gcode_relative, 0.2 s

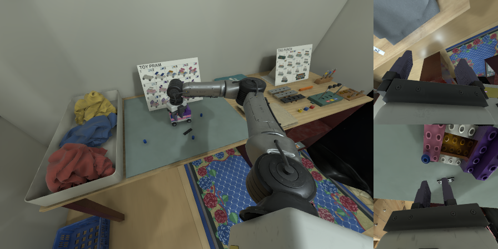R 425 -535 112, -1 1 -100, -50 -87 0, 27. L 366 446 307, 0 0 -100, 0 -100 0, 94. Head -69 47. Camera 189 -74 598, 25 -63 -73, -93 -36 0

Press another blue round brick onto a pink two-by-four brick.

T1 G91 G1 X-46.8 Y17.7 Z-17.0 A-0.4 B-0.2 C-8.2 S27.4
T2 G91 G1 X-0.1 Y0.0 Z0.0
